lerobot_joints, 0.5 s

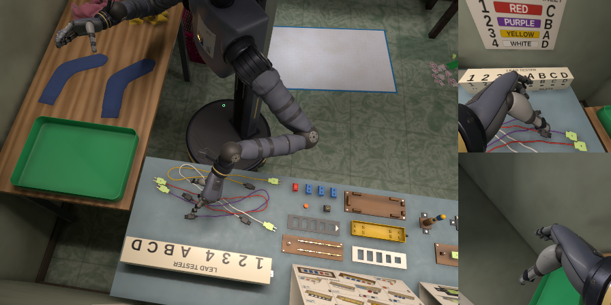R joints 15 40 -9 134 17 -39 105, 536 -170 432, 57 82 -6, 80 -53 28, 96, tips 15 -12 123, 21 106 124, 4 106 125, -13 107 122, -28 104 102. L joints -31 47 32 133 28 -65 91, 434 447 206, 57 -30 -77, -47 -88 0, 71, tips 15 12 123, 15 -105 124, 6 -43 75, -10 -40 66, -21 -39 60. Torso joints 733. Base. Camera 522 787 1383, -22 -33 -92, -86 52 2
{"right_j1.pos": 14.9, "right_j2.pos": 40.1, "right_j3.pos": -8.8, "right_j4.pos": 134.5, "right_j5.pos": 17.4, "right_j6.pos": -38.5, "right_j7.pos": 105.2, "right_grip.pos": 100, "right_thumb_x.pos": 14.9, "right_thumb_y.pos": -12.0, "right_thumb_z.pos": 123.1, "right_index_x.pos": 21.1, "right_index_y.pos": 105.6, "right_index_z.pos": 124.2, "right_middle_x.pos": 3.9, "right_middle_y.pos": 106.3, "right_middle_z.pos": 125.3, "right_ring_x.pos": -12.5, "right_ring_y.pos": 106.7, "right_ring_z.pos": 121.6, "right_little_x.pos": -28.1, "right_little_y.pos": 104.4, "right_little_z.pos": 102.2, "left_j1.pos": -31.0, "left_j2.pos": 46.7, "left_j3.pos": 32.2, "left_j4.pos": 132.5, "left_j5.pos": 28.0, "left_j6.pos": -65.3, "left_j7.pos": 90.8, "left_grip.pos": 74, "left_thumb_x.pos": 15.1, "left_thumb_y.pos": 12.3, "left_thumb_z.pos": 123.0, "left_index_x.pos": 15.2, "left_index_y.pos": -104.7, "left_index_z.pos": 124.1, "left_middle_x.pos": 6.1, "left_middle_y.pos": -43.3, "left_middle_z.pos": 74.6, "left_ring_x.pos": -9.7, "left_ring_y.pos": -39.8, "left_ring_z.pos": 66.4, "left_little_x.pos": -21.1, "left_little_y.pos": -38.9, "left_little_z.pos": 59.6, "t1.pos": 732.7, "forward.pos": 0.0, "left.pos": 0.0, "turn_left.pos": 0.0}

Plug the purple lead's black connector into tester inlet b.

{"right_j1.pos": 14.9, "right_j2.pos": 40.1, "right_j3.pos": -8.8, "right_j4.pos": 134.5, "right_j5.pos": 17.4, "right_j6.pos": -38.5, "right_j7.pos": 105.3, "right_grip.pos": 100, "right_thumb_x.pos": 14.9, "right_thumb_y.pos": -12.0, "right_thumb_z.pos": 123.1, "right_index_x.pos": 21.1, "right_index_y.pos": 105.6, "right_index_z.pos": 124.3, "right_middle_x.pos": 3.9, "right_middle_y.pos": 106.3, "right_middle_z.pos": 125.3, "right_ring_x.pos": -12.6, "right_ring_y.pos": 106.7, "right_ring_z.pos": 121.6, "right_little_x.pos": -28.2, "right_little_y.pos": 104.3, "right_little_z.pos": 102.2, "left_j1.pos": -31.3, "left_j2.pos": 44.8, "left_j3.pos": 30.3, "left_j4.pos": 131.3, "left_j5.pos": 25.8, "left_j6.pos": -62.9, "left_j7.pos": 90.2, "left_grip.pos": 50, "left_thumb_x.pos": 15.2, "left_thumb_y.pos": -5.6, "left_thumb_z.pos": 124.2, "left_index_x.pos": 15.2, "left_index_y.pos": -89.7, "left_index_z.pos": 124.9, "left_middle_x.pos": 6.4, "left_middle_y.pos": -43.1, "left_middle_z.pos": 74.6, "left_ring_x.pos": -10.2, "left_ring_y.pos": -39.7, "left_ring_z.pos": 67.0, "left_little_x.pos": -20.8, "left_little_y.pos": -38.6, "left_little_z.pos": 60.1, "t1.pos": 732.7, "forward.pos": 0.0, "left.pos": 0.0, "turn_left.pos": 0.0}
